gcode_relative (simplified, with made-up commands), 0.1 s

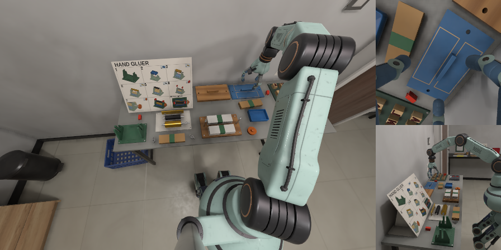R 576 -235 130, -2 0 -100, 100 0 -2, 81, tips 0 -49 147, 42 24 147, -42 24 147. Base. Camera 36 204 704, 44 -4 -90, -9 -100 0

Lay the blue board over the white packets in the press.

G91 G1 X8.0 Y-7.1 Z-11.3 A0.0 B0.0 C0.0 S80.2
